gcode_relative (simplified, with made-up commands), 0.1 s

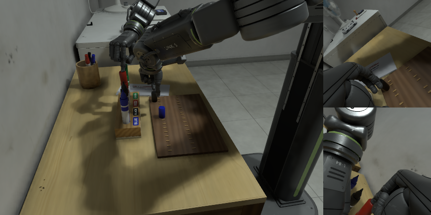R 564 10 913, 17 37 -91, 57 72 40, 0, tips 18 37 67, 13 47 106, 5 36 63, -8 34 56, -19 32 50. L 469 17 834, -7 -1 -100, -1 100 -1, 30, tips 13 -17 105, 20 -60 105, 5 -61 105, -8 -34 55, -18 -32 50. Base. Camera 555 682 1195, -13 -83 -54, -99 16 -1

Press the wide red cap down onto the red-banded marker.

T2 G91 G1 X0.3 Y-0.2 Z-0.2 A0.0 B0.0 C0.0 S30.6
